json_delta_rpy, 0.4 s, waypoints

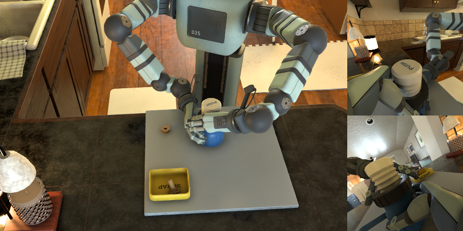R 499 174 966, 22 96 -16, 98 -22 2, 73, tips 12 -4 105, 17 83 105, 3 81 106, -11 81 104. L 502 172 1010, -62 -32 -72, -46 89 0, 81, tips 8 23 97, 19 -93 103, 3 -99 104, -12 -102 97. Base. Camera 1273 394 1799, -66 -29 -69, -38 93 -3

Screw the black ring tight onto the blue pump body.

{"right": {"position": {"x": -1.4, "y": 0.8, "z": 0.7}, "rotation": {"roll": -0.1, "pitch": -0.1, "yaw": 0.0}, "grip": 0.72, "thumb": {"thumb_x": 0.0, "thumb_y": 27.9, "thumb_z": 1.0}, "index": {"index_x": -2.1, "index_y": -14.9, "index_z": 1.8}, "middle": {"middle_x": 1.8, "middle_y": -13.8, "middle_z": -0.8}, "ring": {"ring_x": 1.0, "ring_y": -5.7, "ring_z": 0.8}}, "left": {"position": {"x": -2.1, "y": 1.6, "z": 1.4}, "rotation": {"roll": -0.2, "pitch": -0.4, "yaw": 40.9}, "thumb": {"thumb_x": 0.1, "thumb_y": 0.2, "thumb_z": -0.1}, "index": {"index_x": 0.2, "index_y": -3.2, "index_z": -2.0}, "middle": {"middle_x": 0.1, "middle_y": -0.2, "middle_z": -0.1}, "ring": {"ring_x": 0.0, "ring_y": 0.6, "ring_z": 0.7}}, "base": {"forward": 0.1, "left": -0.1, "turn_left": 0.0}}
